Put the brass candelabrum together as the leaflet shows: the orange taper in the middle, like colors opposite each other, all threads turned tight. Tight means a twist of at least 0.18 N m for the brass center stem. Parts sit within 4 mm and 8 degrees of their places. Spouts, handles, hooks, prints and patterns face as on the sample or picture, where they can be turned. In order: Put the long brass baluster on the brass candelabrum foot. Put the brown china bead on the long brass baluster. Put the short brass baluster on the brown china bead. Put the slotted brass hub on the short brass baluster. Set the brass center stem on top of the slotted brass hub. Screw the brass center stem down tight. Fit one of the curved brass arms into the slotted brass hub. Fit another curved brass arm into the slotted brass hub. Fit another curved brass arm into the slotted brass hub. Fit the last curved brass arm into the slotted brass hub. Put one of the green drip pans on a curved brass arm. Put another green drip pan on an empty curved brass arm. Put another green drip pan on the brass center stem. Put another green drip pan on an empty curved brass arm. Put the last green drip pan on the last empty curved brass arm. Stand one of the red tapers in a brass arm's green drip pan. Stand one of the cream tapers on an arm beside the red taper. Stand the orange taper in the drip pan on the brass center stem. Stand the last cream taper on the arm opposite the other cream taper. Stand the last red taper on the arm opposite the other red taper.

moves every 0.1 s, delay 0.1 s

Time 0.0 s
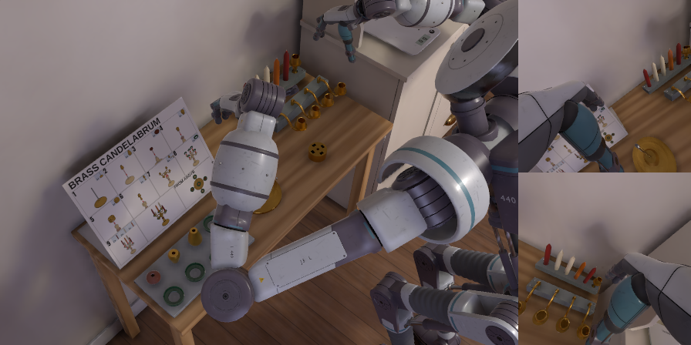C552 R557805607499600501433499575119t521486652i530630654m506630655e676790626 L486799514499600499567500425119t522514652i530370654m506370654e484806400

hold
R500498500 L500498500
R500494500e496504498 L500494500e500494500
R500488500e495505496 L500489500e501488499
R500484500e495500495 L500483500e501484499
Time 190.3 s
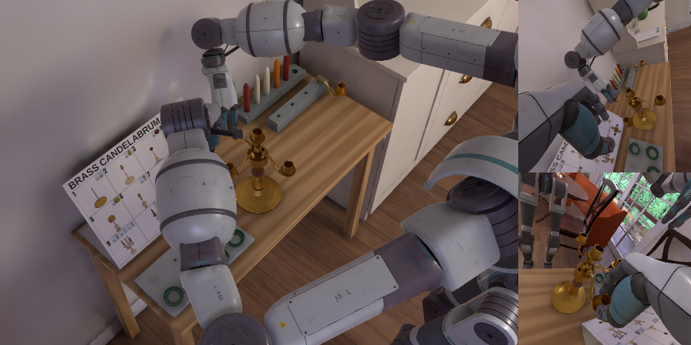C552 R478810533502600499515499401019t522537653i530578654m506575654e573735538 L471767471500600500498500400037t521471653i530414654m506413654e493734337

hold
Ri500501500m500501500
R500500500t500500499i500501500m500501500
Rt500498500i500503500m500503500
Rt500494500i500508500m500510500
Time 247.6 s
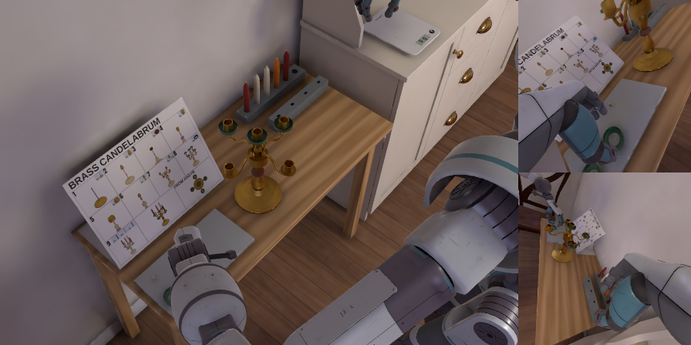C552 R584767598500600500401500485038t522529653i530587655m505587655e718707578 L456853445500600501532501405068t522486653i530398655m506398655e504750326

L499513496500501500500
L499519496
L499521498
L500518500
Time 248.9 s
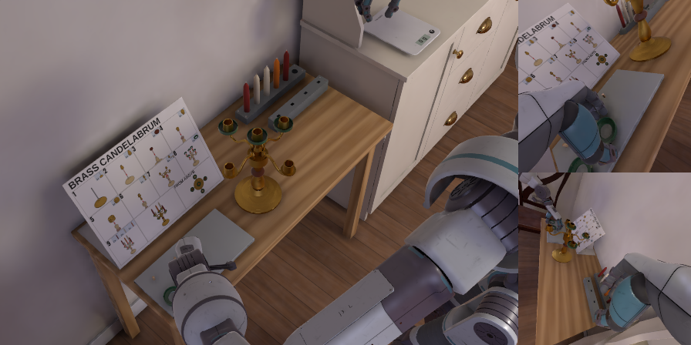C552 R584767598500600500401500485038t522529653i530587655m505587655e718707578 L456864443500600501531501405067t521486653i530398655m506399655e505756328

Li500505500m500505500
L499502500i500505500m500506500
Lt500495500i500505500
Lt500495500i500506500m500506500
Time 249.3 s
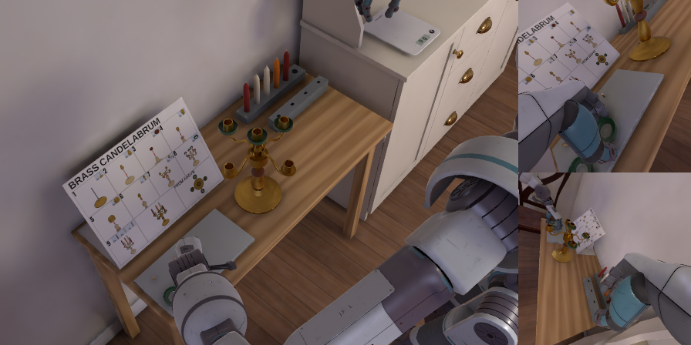C552 R584767598500600500401500485038t522529653i530587655m505587655e718707578 L456865443500600501531500405060t521484653i530404655m506404655e505756328

Lt500495500i500506500m500506500
L500501500t500495500i500506500m500506500
Lt500494500i500506500m500506500
Lt500498500i500502500m500501500
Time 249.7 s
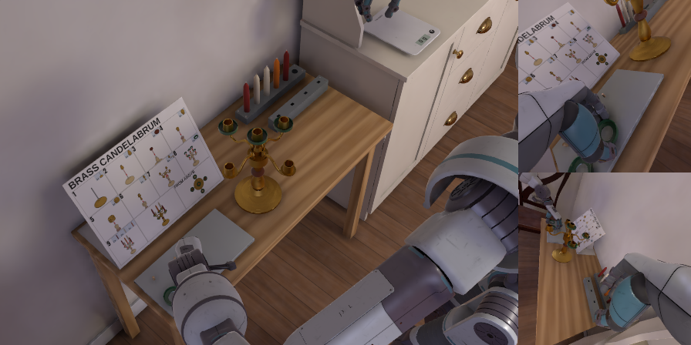C552 R584767598500600500401500485038t522529653i530587655m505587655e718707578 L456864443500600500531500405051t521483653i530411655m506411655e505755328

Lt500494499i500503499m500501499
L500502500t501492499i500503499m500501499
hold
Lt501491499i500504499m500503499
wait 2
L500493501
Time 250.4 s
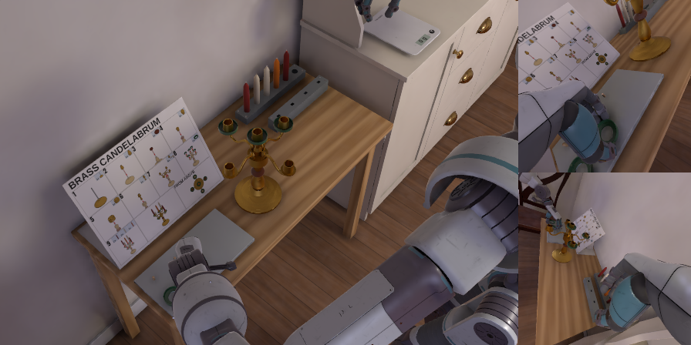C552 R584767598500600500401500485038t522529653i530587655m505587655e718707578 L456865443500600501531501405049t521482653i530413655m506413654e505756328

L500484501
L502472503501501501500
L508463506501503501500
L513457510500504500500
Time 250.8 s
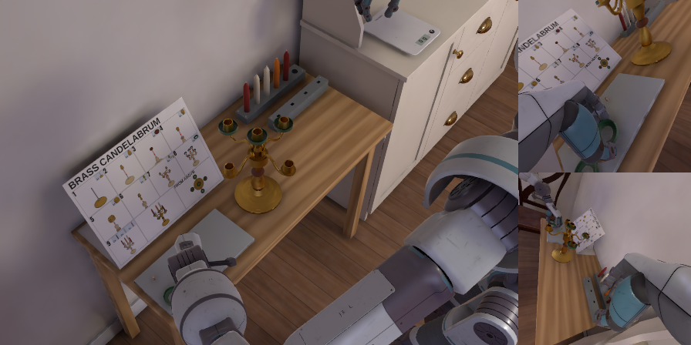C552 R584767598500600500401500485038t522529653i530587655m505587655e718707578 L456858444499600501531501405049t521482653i530413654m506413654e505752326

L517455514500504500500
L522456517500505500500
L524458519500506500500
L526460522500506500500
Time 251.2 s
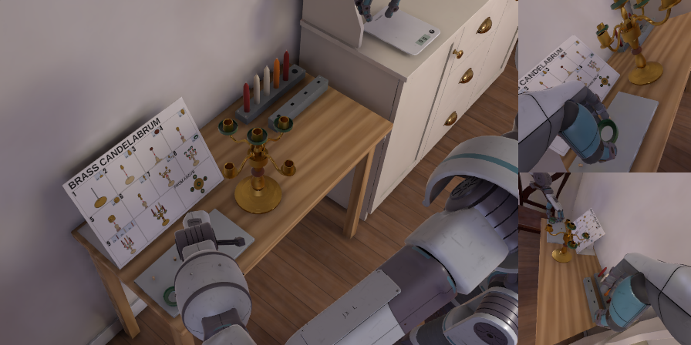C552 R584767598500600500401500485038t522529653i530587655m505587655e718707578 L464839450498600502525502403049t521482653i530413654m506413654e504745323

L528463523500506500500
L530465524500506500500
L531467525501506500500
L532469526501506500500e492501512
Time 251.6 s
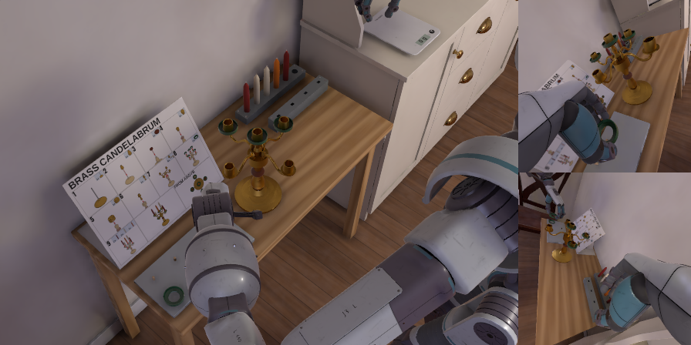C552 R584767598500600500401500485038t522529653i530587655m505587655e718707578 L474824458498600502517502401049t521482653i530413654m506413654e502743324

L533471527500506500500
L534472528500506500500
L535474529500506500500
L536477529500506500500
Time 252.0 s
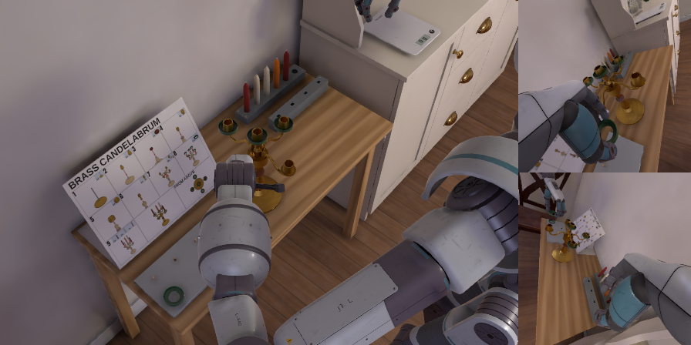C552 R584767598500600500401500485038t522529653i530587655m505587655e718708578 L488811470497600503508503400049t521482653i530413654m506413654e499745331

L537480530501506499500
L538483531501506499500
L538487531500505500500e491515536
L534496528500504500500
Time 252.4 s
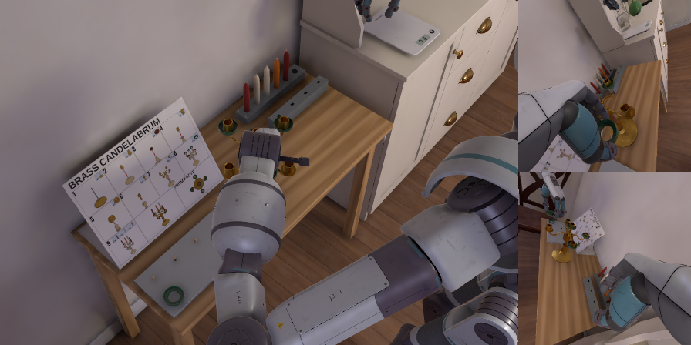C552 R584767598500600500401500485038t522529653i530587655m505587655e718708578 L504801483498600504499504400049t521482653i530413654m506413654e495752344

L528504523501503500500
L518514513
L507516506
L501510501
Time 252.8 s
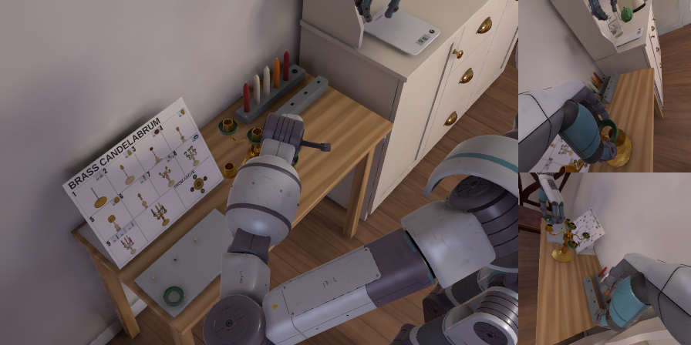C552 R584767598500600500401500485038t522529653i530587655m505587655e718707578 L519801495497600504494504400049t521482653i530413654m506413654e494759355

L500504499
hold
hold
L500500501
